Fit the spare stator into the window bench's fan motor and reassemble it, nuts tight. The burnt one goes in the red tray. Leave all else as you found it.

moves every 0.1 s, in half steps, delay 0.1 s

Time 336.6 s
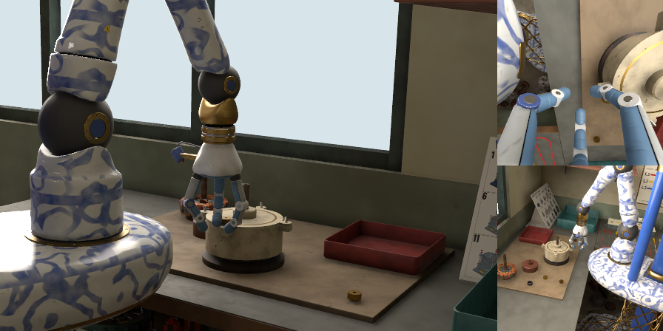C511 R489588569500600500589500545035t500474646i523509646m478513647e454458543

R542500523i497503500
R526500540i500505501
R506502542i504506503
R485502535i507505503
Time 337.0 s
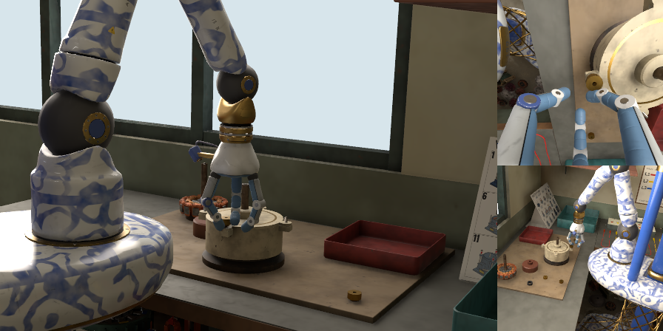C511 R495588575500600500590500544032t500474646i516512645m478513647e457460547

R472500526i507503503
R466500508i507502502
R464500491i506497501
R471500470i503494500
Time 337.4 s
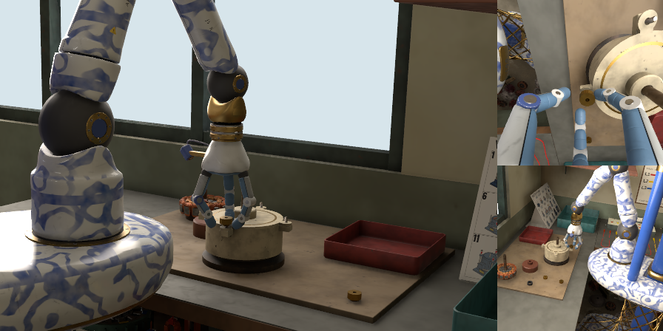C511 R489588577500600500590500544040t500474646i526520648m478513647e454459547

R480498457i498494499
R507498454i495493498
R534500464i494495498
R545500493i494499498
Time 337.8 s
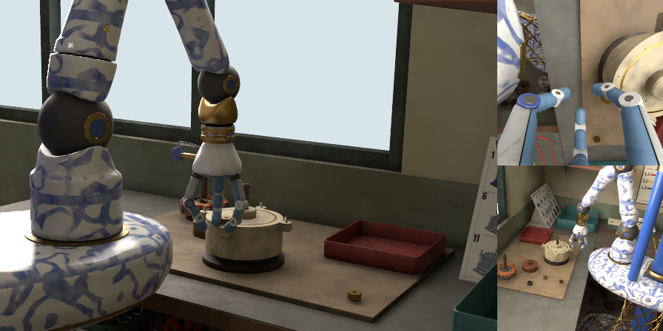C511 R489588569500600500589500545037t500474646i526508646m478513647e453458543

R542500523i496501499
R525502541i500504501
R505502544i504507503
R486502538i508509505
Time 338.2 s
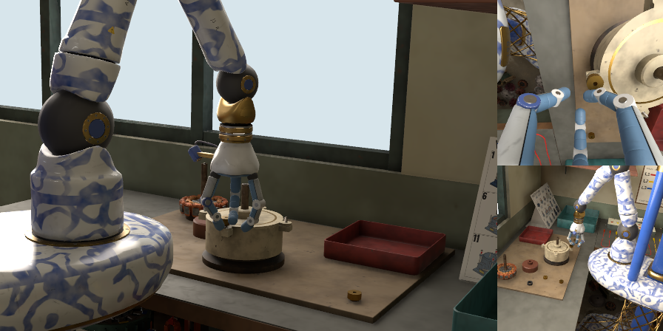C511 R495588574500600500590500544029t500474646i512509642m478513647e457459547

R475502529i512507505
R478502527i513505504
R489500524i511499503
R498500515i504497501
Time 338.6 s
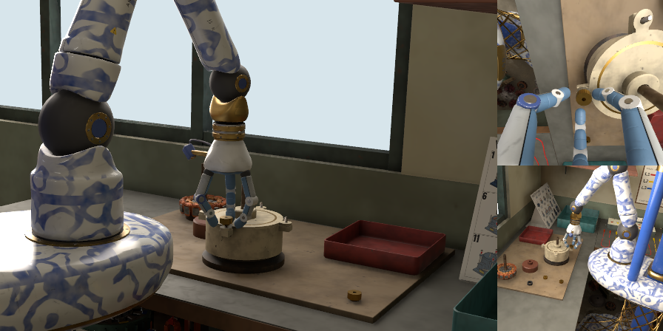C511 R492588580500600500590500545039t500474646i525517648m478513647e456460549

Ri499496499
Ri496497498
hold
Rt500502500i496498499m502498500
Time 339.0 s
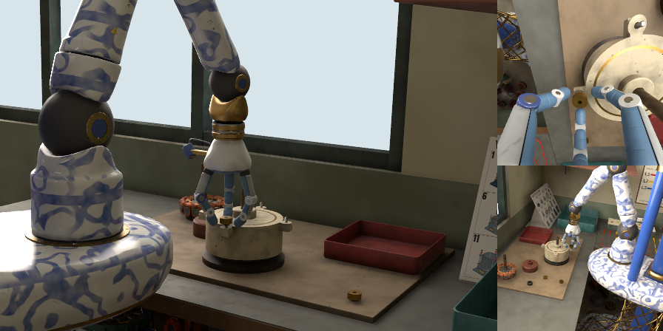C511 R492588581500600500590500545036t500474646i523514647m478513647e456460550

Rt500504500i496497500m504497500
R500502500500498500500t500504500i496497500
R500502500500496500500t500504500i496498500m504498500
R500500500500494500500t500504500i496498500m505498500
R500498500500492500500t500504500i496498500m504498500
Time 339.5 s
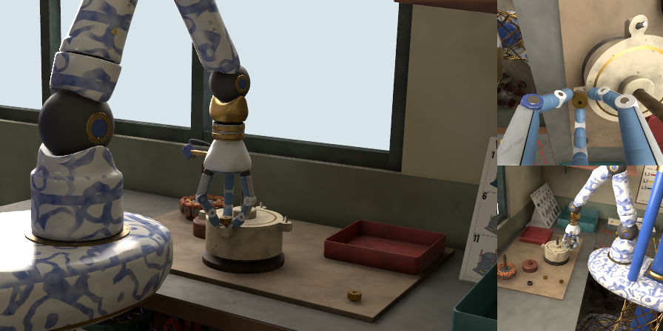C511 R492589581500600500589500546026t500479646i518511646m482510647e456460550

R500500500500482500500t500504500i496498500m505497500
R500500500500446500500t500499500i496497500m500499500
R500500500500408500500t500504498i495496497m507497497
R500500500500390500500t500510496i489493494m513494493
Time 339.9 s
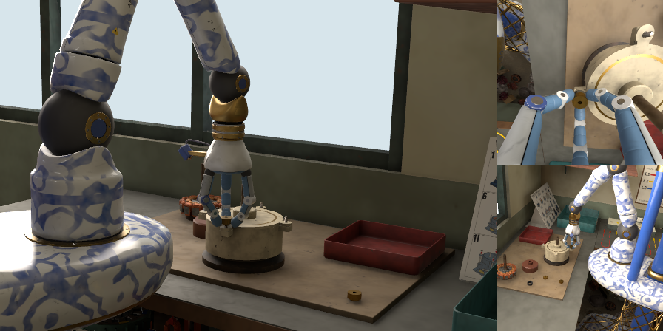C511 R492588581500600500572500569022t500480647i516510647m484508647e457460548

R500500500500388500500t500514493i485490490m518491489
R500498500500386500500t500513494m517492490
R497498501500386500500m516492491
R498498499500386500500
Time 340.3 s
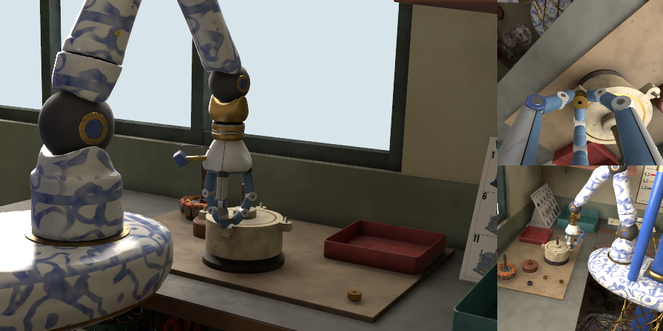C511 R492589581500600500497500600018t500482646i515509646m486508646e460460546

R498498499500386500500
R498496499500386500500
R500494500500386500500e504500493
R500494500500386500500
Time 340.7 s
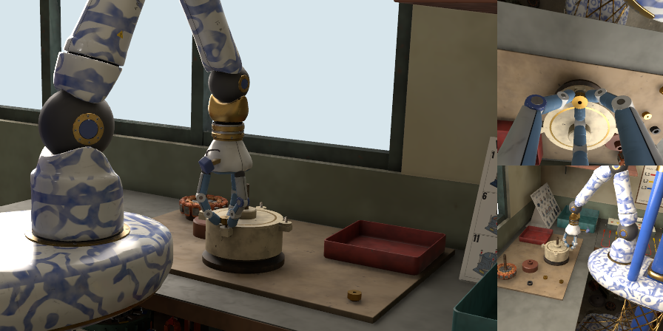C511 R492588581500600500424500565018t500482646i515509646m486508646e462460544

R497492501500386500500
R500492500500386500500
R500492500500394500500
R500498500500430500500
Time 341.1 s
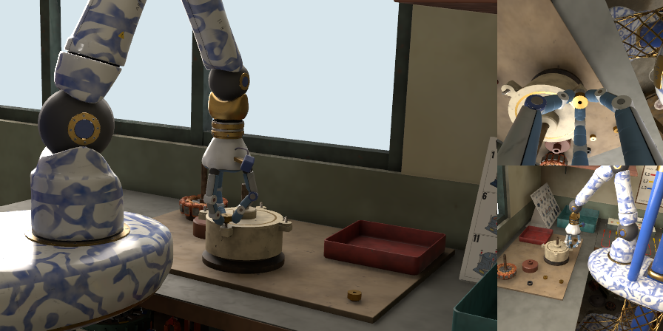C511 R491587581500600500401500488018t500482646i515509646m486508646e463460541

hold
Rt500510495i488491493m513493493
Rt500508497i490492495m511495495
R500496500
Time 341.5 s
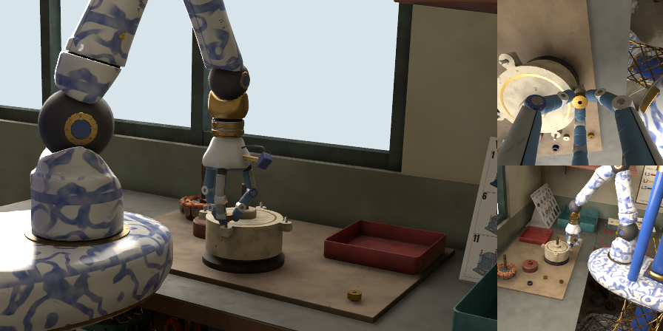C511 R491587581500600500405500468019t500482646i515509646m486508646e463460541

R500488500500502500500t500508496
R502480496500510500500t500509496i489493494m510495495
R509482484500538500500
R518490471500566500500
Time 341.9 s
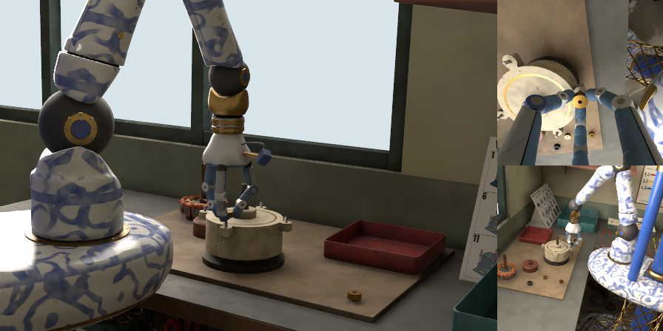C511 R492585580500600500403500474019t500482646i516508647m487509646e461459539

R528502458500588500500i488493494m510493495
R539512451500598500500t500511495i486492492m512492493
R552520447500602500500t500512494i484491491m513492492
R562528445498604499500t500513494i484490491m514492492
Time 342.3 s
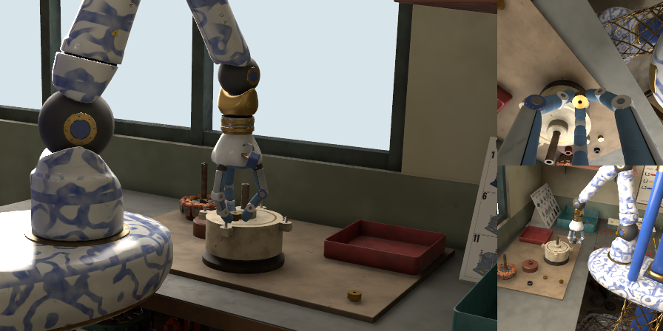C511 R498586571500600501407500538019t500482646i516508646m486508646e462459538

R567534450498604499500
R569538458500602500500
R572544464500604500500
R572550473498604499500
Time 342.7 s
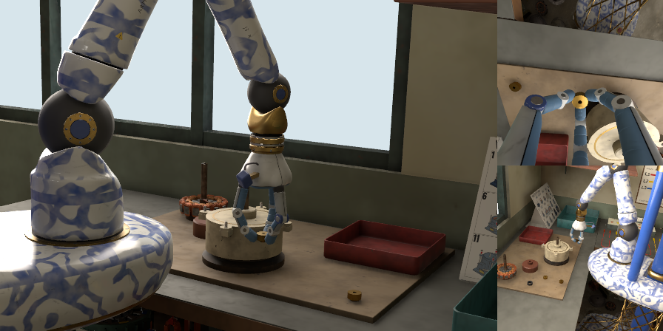C511 R512593562499600501459499591018t500482646i516508646m487508646e474465540

R564554483498602499500
R553556491498596499500
R537556495499572497500
R522552498499544497500
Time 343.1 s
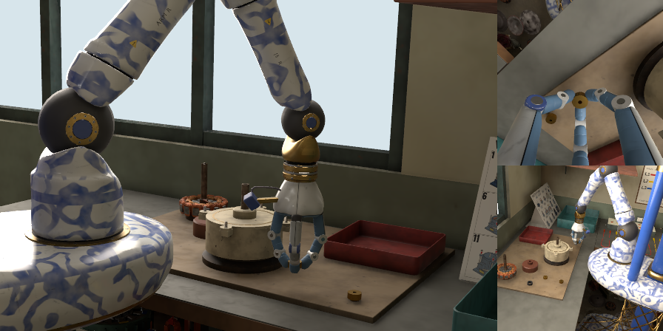C511 R525605558499600500529500596018t500482646i516508646m487508646e486474547

R509540500501520498500
R500528500
R497514501t500510495i487492492m511493494
Rt500509496i488494494
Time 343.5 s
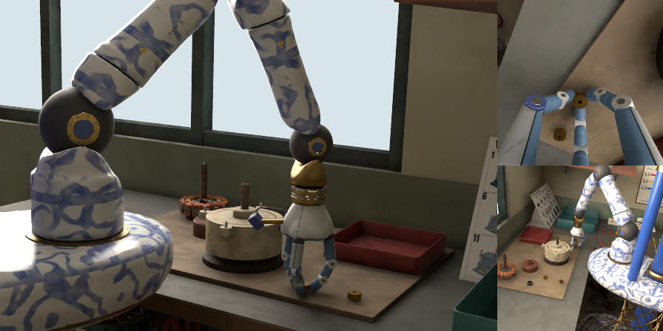C511 R527612558500600500542500591018t500482646i515509646m486508646e490478549

Rt500510496i487493493m513492493
Rt500511495i485492492m514491492
R499506502500500500500t500509496i488493494m512493494
R499502502t500503499i496498498m504498498
R499500502500502500500t500499500i500501500m499500500
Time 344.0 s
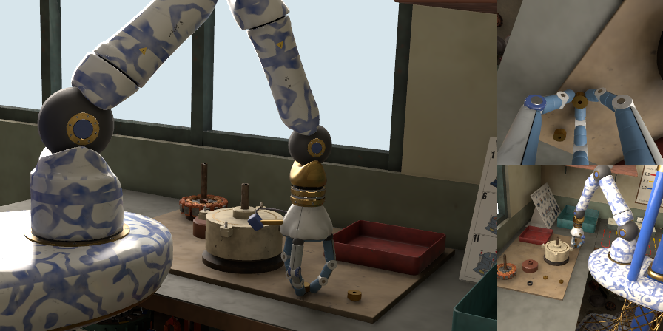C511 R527612558500600500542500591019t500482646i516509646m486508646e490478549

Rt500499500i501501500m499501500
R498500499t500498500i501501500m498501500
R498496499500502500500t500498500i502501500m498501500
R500490500t500494500i506503500m493504500
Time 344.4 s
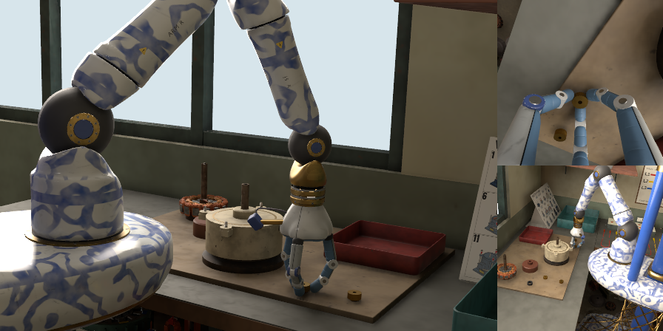C511 R527612558500600500544500590024t500479646i518510646m484510646e490477549

R499474502t500488500i510506500m489506500
R498458504500502500500t500485500i513508500m485508500
R491438511500504500500i510506501
R483424523500508500500
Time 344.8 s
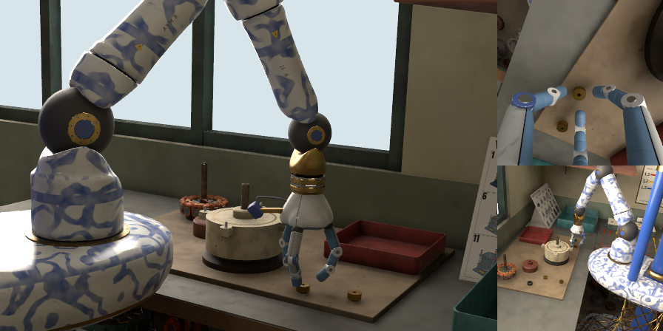C511 R526603559500600500546500589053t500465646i530517646m470517646e484472548

R473416540499510502500
R466414554499514502500
R461418563500516500500
R455424569500516500500
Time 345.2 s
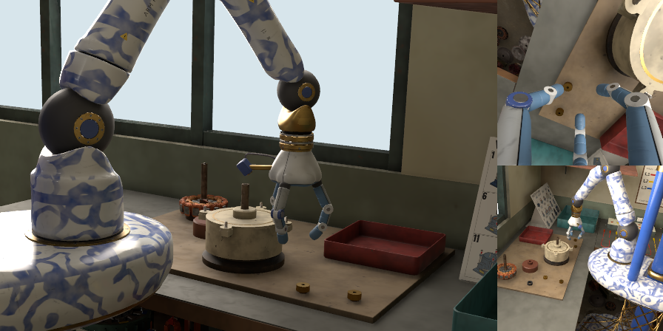C511 R520586569501600500554500584058t500463646i532518647m468518646e468464548

R452430574499516502500
R450438578499516502500
R448448581502514501500
R448456581502512501500
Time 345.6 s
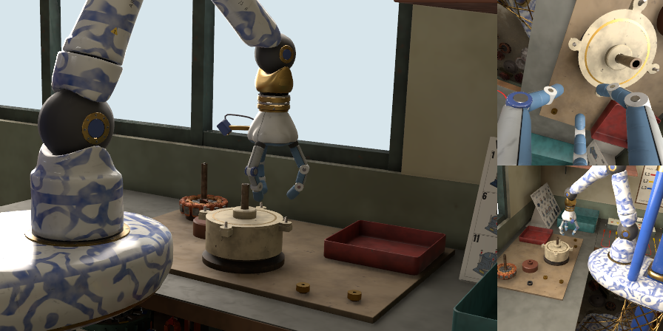C511 R509572586500600500563500578058t500463646i532518647m468518646e458460548

R452470574500510500500
R460484565500508500500
R469500547502506501500
R482510529
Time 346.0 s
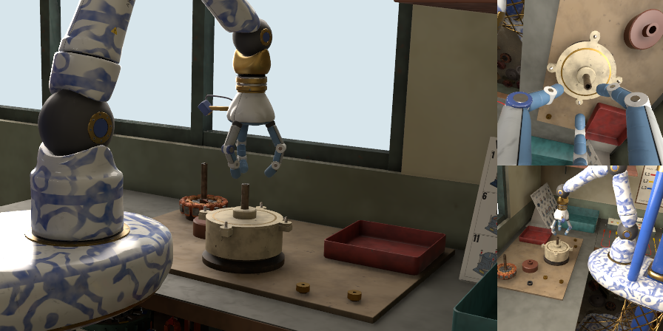C511 R501569599500600500568500573058t500463646i532518647m468518646e455460551

R491510513
R498504504
hold
hold
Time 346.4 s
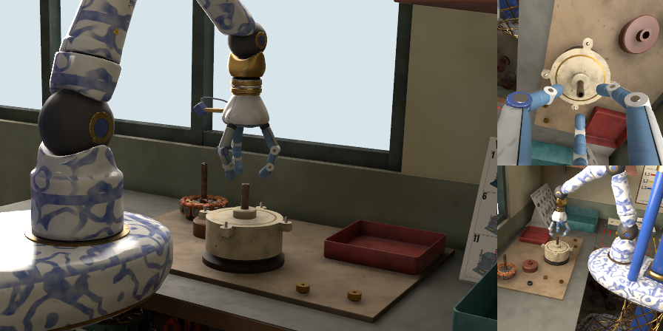C511 R500570601500600500568500573058t500463646i532518647m468518646e455460552

R502510501
R504522500
R504534500
R503542499
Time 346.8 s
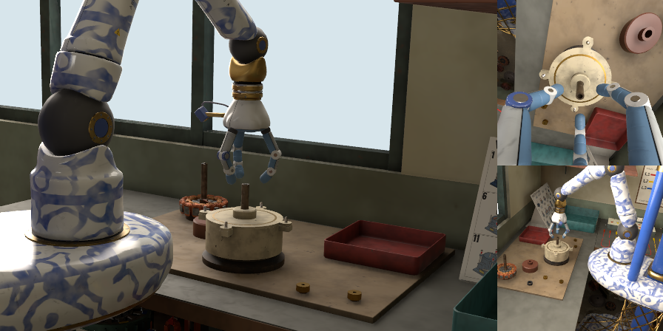C511 R500574601500600500568500573058t500463646i532518647m468518646e457462554

R500550500
R500554500
R500550500e513518530
R500540500
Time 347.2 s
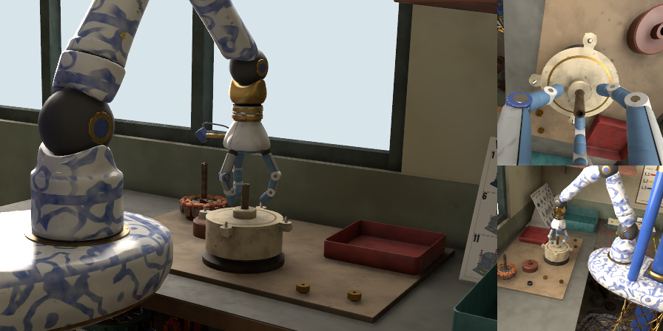C511 R501585601500600500568500573058t500463646i532518647m468518646e460465560

R500530500
R500522500
hold
hold
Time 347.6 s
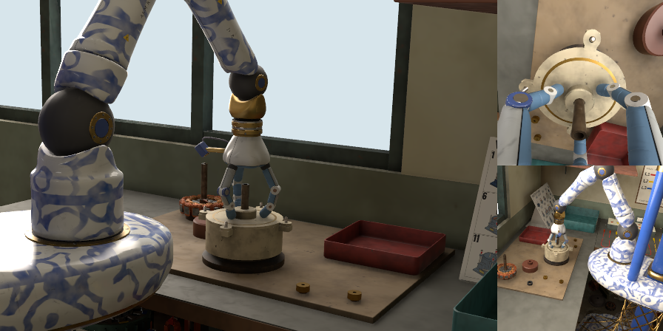C511 R500589601500600500568500573057t500463646i531518646m468518646e462467563

hold
R501502498t500502500i498499500m502499500
R501502498499498502500t500504500i496498500m504498500
hold
R501502498498500499500t500504500i496497500m504498500
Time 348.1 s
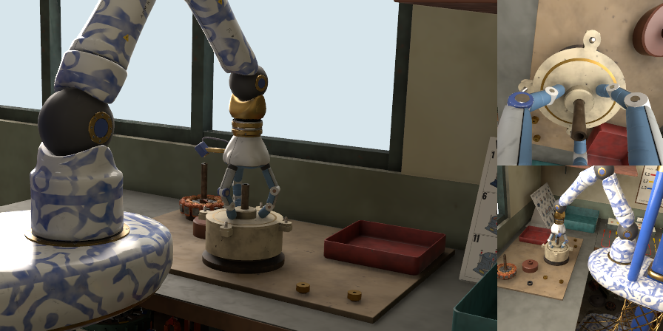C511 R501589601499600500567500574052t500466646i529517646m470517646e462467562

R501502498498502499500t500504500i496497500
Rm503498500
R501502498t500499500i496498500m503498500
Ri497498500m503498500
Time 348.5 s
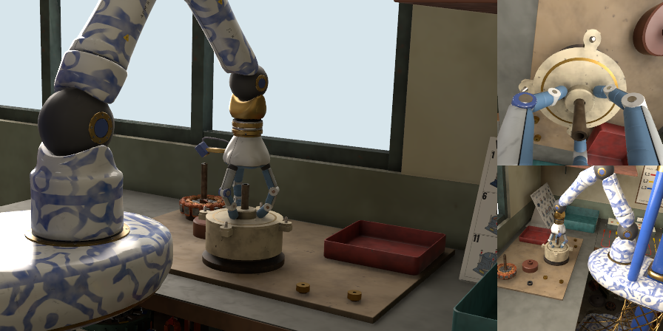C511 R501589601500600500568500573045t500468646i526515646m474515646e462467563

Ri497498500m503498500
Ri499500500m501500500
R499500497t500511497i487493495m513493495
R498496499t500521492i475486487m525486487
R500494500t500527488i467481479m532481479
R500490500t500525489
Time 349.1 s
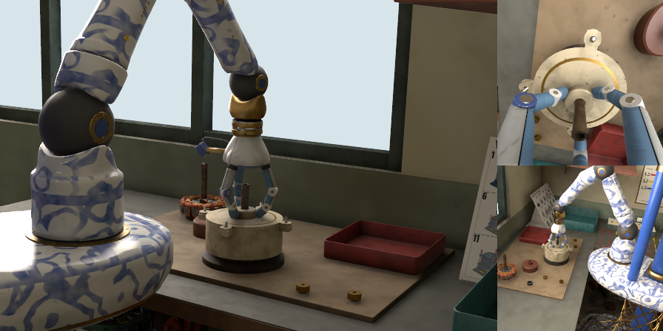C511 R500589601500600500568500573040t500471645i524514646m477513646e462467563

R500486500i469481480m531482480
R500484500
R501482498
R501482498t500525488m531483481
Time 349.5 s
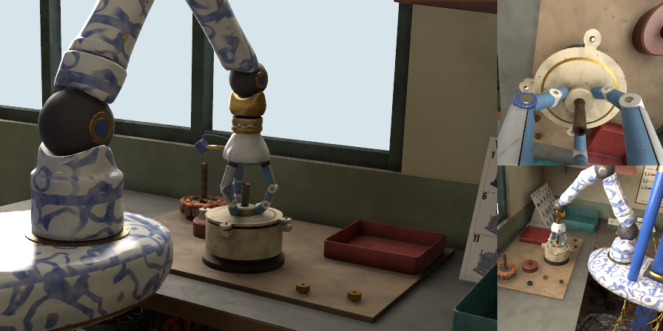C511 R501587601500600500568500573039t500471646i524514646m477513645e461466561

hold
hold
R500496500
hold
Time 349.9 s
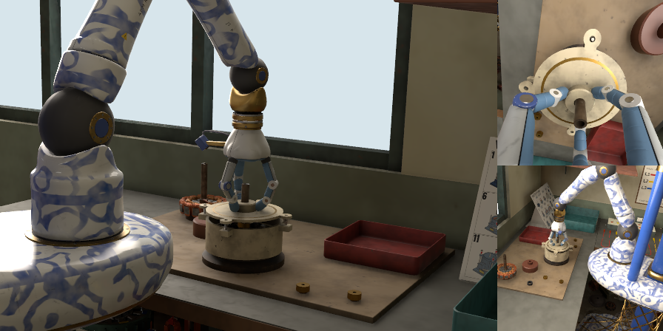C511 R501586601500600500568500573039t500471645i524514646m477513645e460465561

R500494500
R500486500
R500472500
R498456499
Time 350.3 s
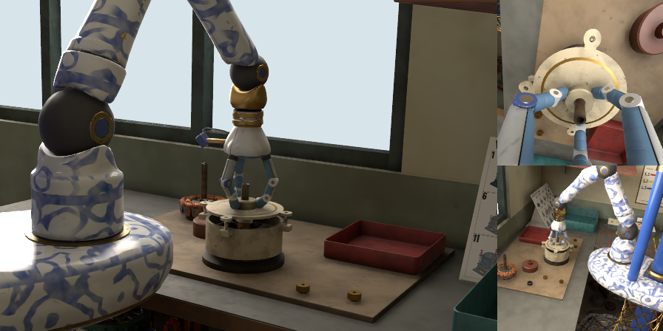C511 R501583601500600500568500573039t500471645i524514646m477513645e459464559

R500444500
R500440500
R501440503
R507450516
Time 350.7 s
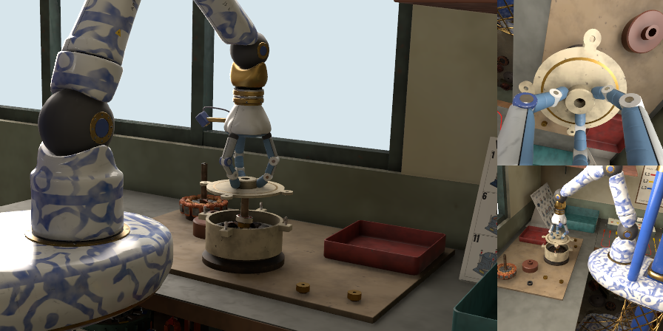C511 R501571601500600500568500573039t500471645i524514646m477513645e455461554

R517464532
R530476553
R537480569
R544486581
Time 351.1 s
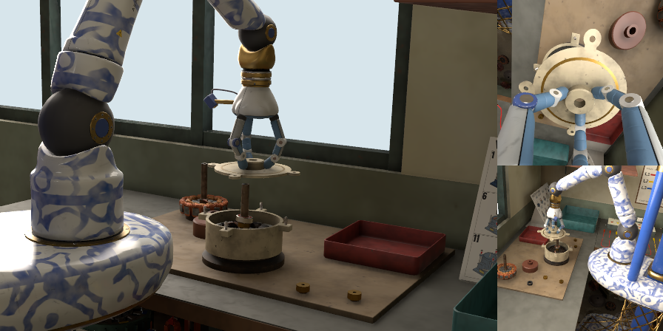C511 R506565611500600500568501573039t500471645i524514646m477514645e459464559

R548494591
R550504592
R550514592
R546528587
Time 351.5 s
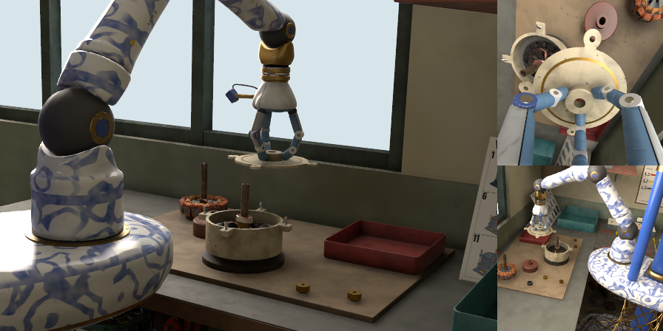C511 R517566630499600499568501573039t500471645i524514646m477514645e468476573

R544544581
R536562570i468482480
R529580555
R519592536
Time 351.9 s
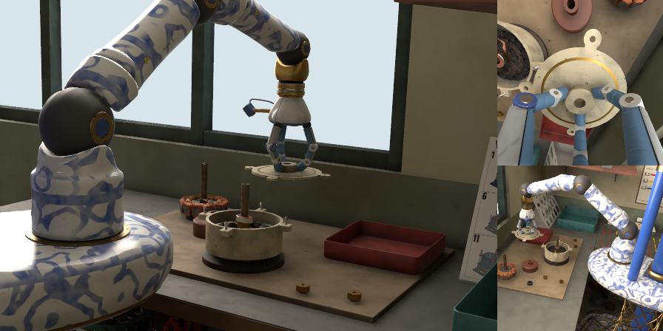C511 R525579645499600499568501573039t500472645i523514646m477514645e476493586

R512600520
R505600507
R502596501
R501582498
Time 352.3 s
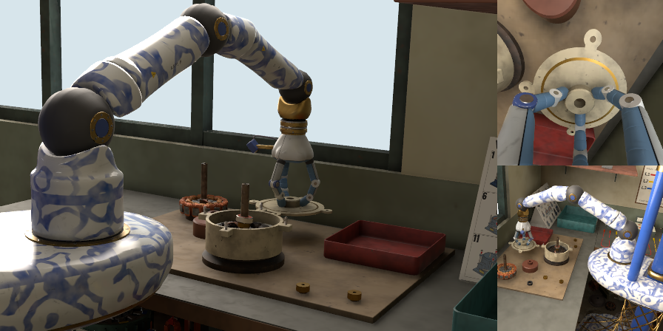C511 R526600648499600499568501573039t500472645i523514646m477514645e480505591

R499564497
R499546497
R500530500
R500514500
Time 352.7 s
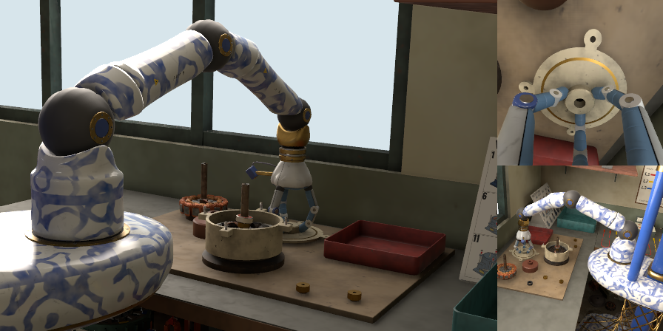C511 R526611648500600500568500573039t500471645i523514645m477513645e481511592

hold
hold
R500504500500502500500t500513495i483490492m517491492
R500502500t500501500i499500500m501500500
R500502500500502500500t500499500i500501500m499500500
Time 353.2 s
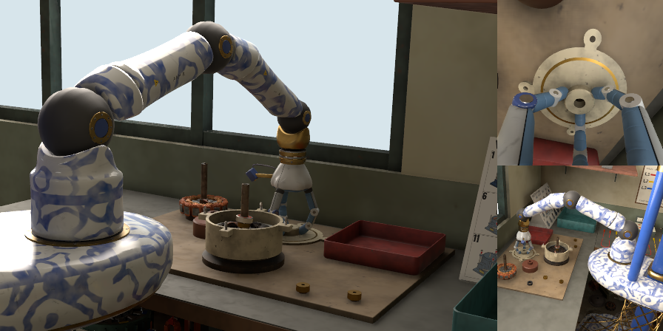C511 R526611648500600500568500573041t500470645i524514646m476514646e481511592

R498502499500502500500t500499500i501501500m499501500
R498498499500504500500t500499500i501501500m499501500
R500492500t500498500i502501500m498501500
R500478500i502501500
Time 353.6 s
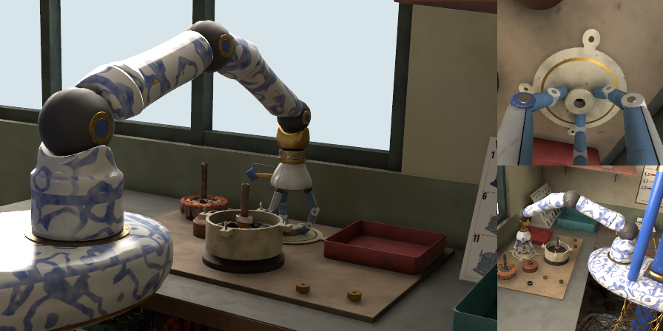C511 R526610648500600500570500572046t500468646i526515646m474515646e481510592

R499462497i501501500
R494444490i502501500m497501500
R490432481t500499500i502501500m497502500
R483426465t500499501i503501501m497502501
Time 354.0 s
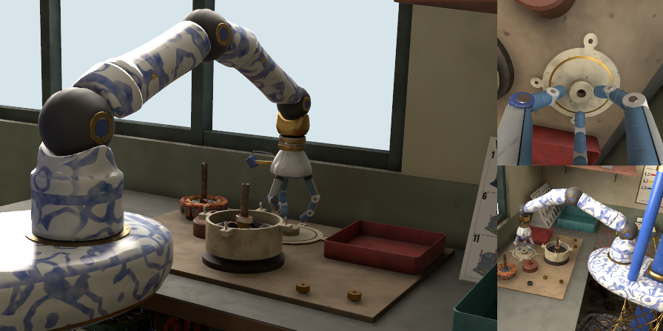C511 R525600646500600500570500572050t500467646i528517646m471516646e479502589

R474422451t500499501
R468424441500498500500t500499501
R465428435t500499500
R465436431497498501500
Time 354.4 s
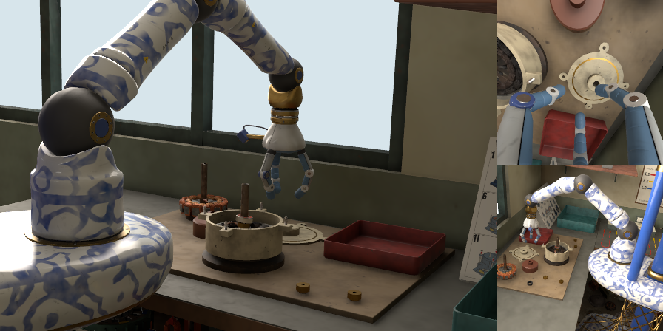C511 R519584635501600501569499572054t500465647i530517647m470518647e472484579

R463440427
R460446423
R458450419499498502500
R458458419
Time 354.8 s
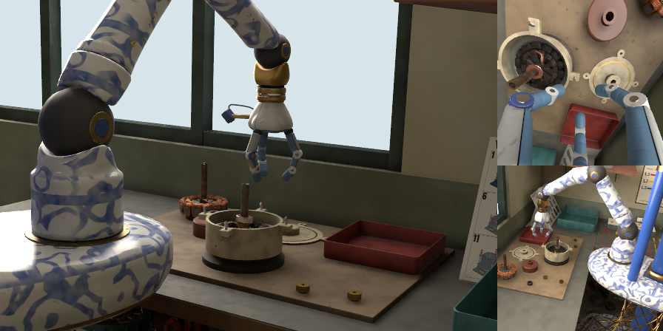C511 R510573619500600501569499573054t500465647i530517647m470518647e464469566

R458468422
R464482430497500501500
R468492441
R479504459
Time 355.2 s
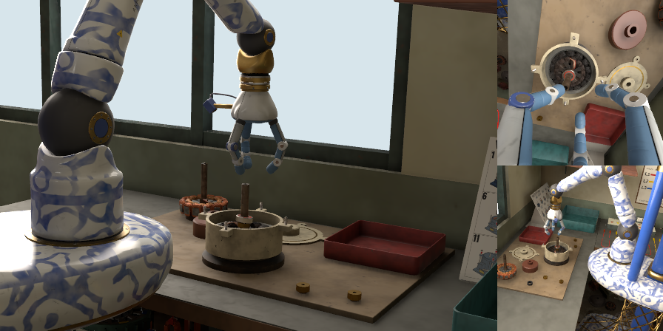C511 R502568604500600501568499573054t500465647i530517647m470518647e456461554

R487512474
R495510488
R497504496
hold
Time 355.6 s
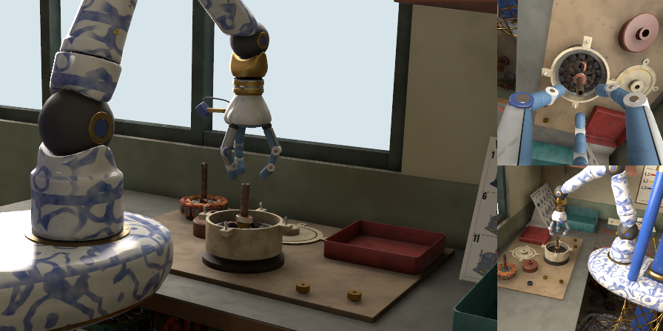C511 R500570601500600500568500573054t500465647i530517647m470518647e455461552

hold
R499510502t500502500i498499500m502499500
R499524502t500503499i496498499m504498499
R499540502t500502500i498499500m502499500
R500550500t500502500i497498499m503498499
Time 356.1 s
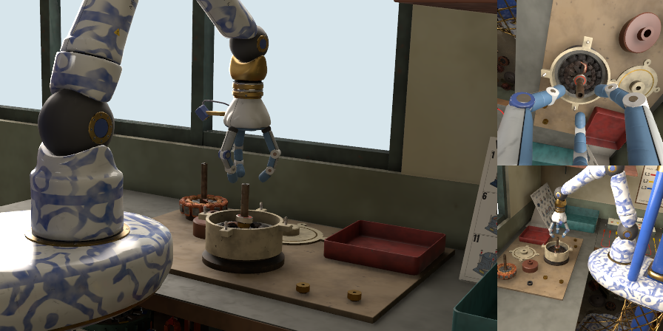C511 R500573601500600500568500573049t500467646i528516646m472516646e457462555

R500560500t500500501i501500500m499500500e516518534
R500564500m499500500
R500560500
R500550500
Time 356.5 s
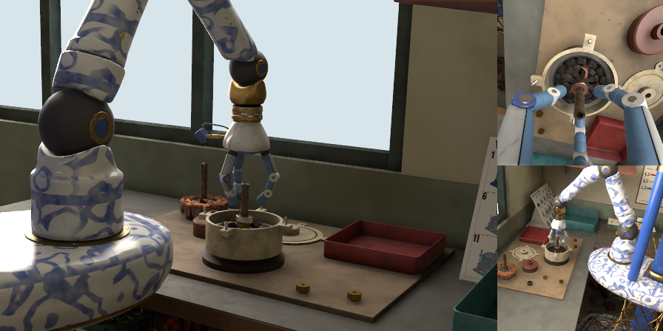C511 R500586601500600500568500573049t500467647i528516646m472516646e461466562

R500536500
R500524500
R500512500
R500504500
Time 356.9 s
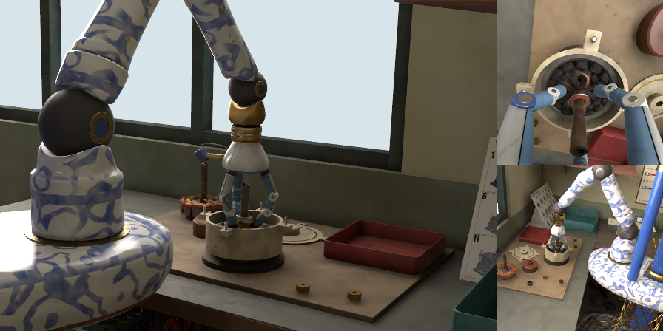C511 R500593601500600500568500573049t500467647i528516646m472516646e463468565

hold
hold
R501498498500498500500t500504499i498499500m502499500
R502496496t500506499i496498500m504498500
hold
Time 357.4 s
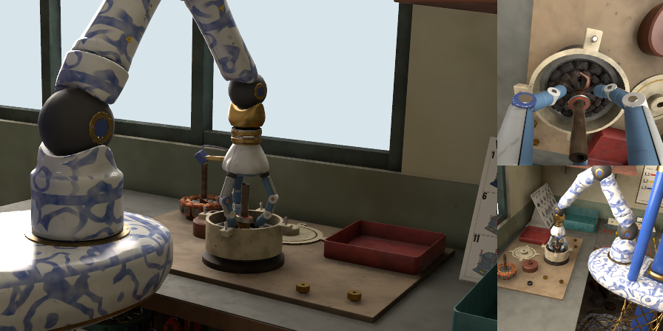C511 R500593601500600500568500574046t500469647i527515646m473516646e463468564

Rt500504500i496498500m504498500
Rt500504500i496498500m504498500
Rt500504500
R500500500t500504500i496498500m504498500
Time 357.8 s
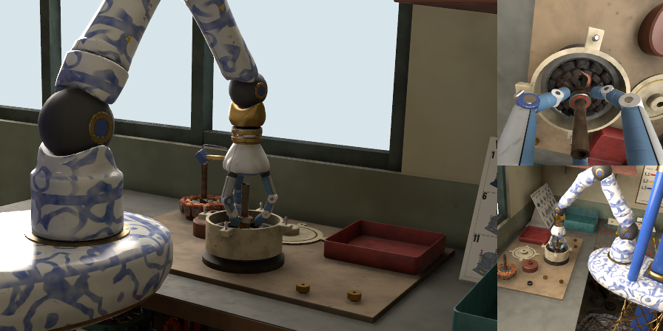C511 R501593601500600500568500574035t500475646i523513646m477513646e463468564

Rt500499500i496498500
Rm503498500
Rt500501500i499499500m501500500
R500498500t500510497i490494495m510494495
